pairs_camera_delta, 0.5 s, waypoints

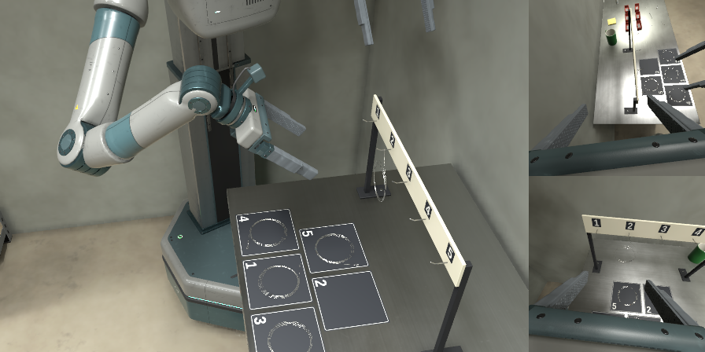R 80 -53 1143, 75 39 53, 13 70 -70, 122. L 283 -301 1174, 22 96 16, -96 24 -14, 128. Camera 976, -2 -75 -67

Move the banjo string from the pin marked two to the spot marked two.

R: position x=+109 y=+38 z=+22 rotation rx=-3.7 ry=-3.9 rz=-1.2 | L: position x=+1 y=+0 z=+0 rotation rx=-0.1 ry=+0.0 rz=+0.1
